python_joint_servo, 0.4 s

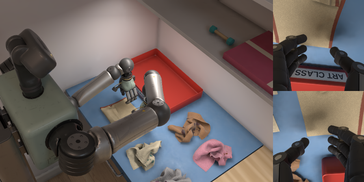R joints 79 1 -102 61 -74 -3 65, 563 13 51, -1 0 -100, 7 100 0, 37, tips 0 -28 145, 23 27 147, 0 27 147, -23 27 147. L joints 21 -4 4 88 -15 -109 -76, 572 222 50, -1 0 -100, -4 100 0, 47, tips 0 33 145, 23 -31 147, 0 -31 147, -23 -31 147. Torso joints 800. Base. Camera -92 -763 1349, 41 55 -73, 81 -59 1
right.servo_j([1.381, 0.021, -1.784, 1.070, -1.292, -0.061, 1.134])
right.gripper.move(0.037)
right.move_thumb(0.000, -0.028, 0.145)
right.move_index(0.023, 0.027, 0.147)
right.move_middle(0.000, 0.027, 0.147)
right.move_ring(-0.023, 0.027, 0.147)
left.servo_j([0.363, -0.061, 0.078, 1.529, -0.270, -1.907, -1.331])
left.gripper.move(0.047)
left.move_thumb(0.000, 0.033, 0.145)
left.move_index(0.023, -0.031, 0.147)
left.move_middle(0.000, -0.031, 0.147)
left.move_ring(-0.023, -0.031, 0.147)
torso.move(0.800)
base.move(0.000, 0.000, 0.000)

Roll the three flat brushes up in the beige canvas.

right.servo_j([1.377, 0.019, -1.785, 1.064, -1.289, -0.062, 1.131])
right.gripper.move(0.038)
right.move_thumb(0.000, -0.029, 0.145)
right.move_middle(0.000, 0.026, 0.147)
left.servo_j([0.360, -0.060, 0.078, 1.529, -0.270, -1.902, -1.328])
left.gripper.move(0.044)
left.move_thumb(0.000, 0.032, 0.145)
left.move_index(0.023, -0.030, 0.147)
left.move_middle(0.000, -0.030, 0.147)
left.move_ring(-0.023, -0.030, 0.147)
